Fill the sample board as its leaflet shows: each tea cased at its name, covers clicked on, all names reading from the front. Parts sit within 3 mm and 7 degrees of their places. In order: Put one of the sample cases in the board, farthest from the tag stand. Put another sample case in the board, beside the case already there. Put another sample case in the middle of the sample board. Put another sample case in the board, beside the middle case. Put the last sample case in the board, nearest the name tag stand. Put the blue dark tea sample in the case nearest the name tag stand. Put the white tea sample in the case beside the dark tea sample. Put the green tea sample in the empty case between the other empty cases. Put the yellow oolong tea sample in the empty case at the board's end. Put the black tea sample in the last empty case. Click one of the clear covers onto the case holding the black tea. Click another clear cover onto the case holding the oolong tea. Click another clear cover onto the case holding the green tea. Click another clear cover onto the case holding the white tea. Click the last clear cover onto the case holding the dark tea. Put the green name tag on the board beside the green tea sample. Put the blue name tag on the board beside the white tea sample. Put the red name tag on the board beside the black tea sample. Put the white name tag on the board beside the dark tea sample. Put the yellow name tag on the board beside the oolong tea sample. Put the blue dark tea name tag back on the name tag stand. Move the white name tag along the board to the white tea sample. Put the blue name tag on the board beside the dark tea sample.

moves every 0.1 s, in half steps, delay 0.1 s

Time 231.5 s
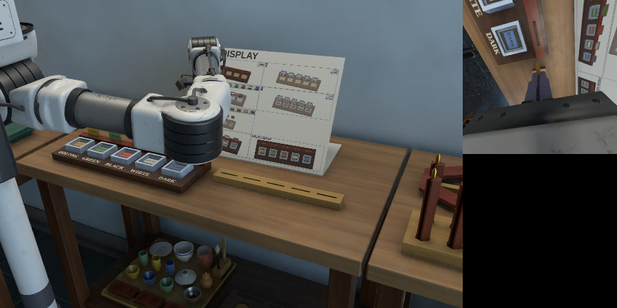C527 R479622502500600501545499589003e481571410

R440510542500502500500
R450516535
R469516522
R486514511501502501500
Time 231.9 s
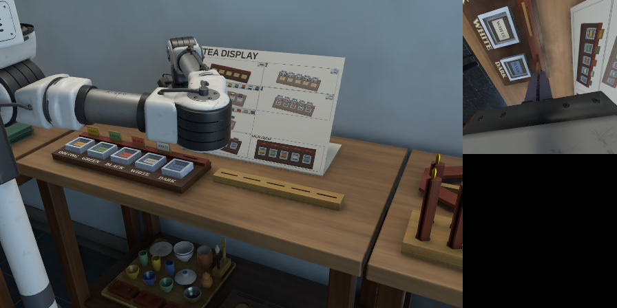C527 R467624510501600500546499589003e484571420

R496508504
R500504500500500500500
hold
R500500500
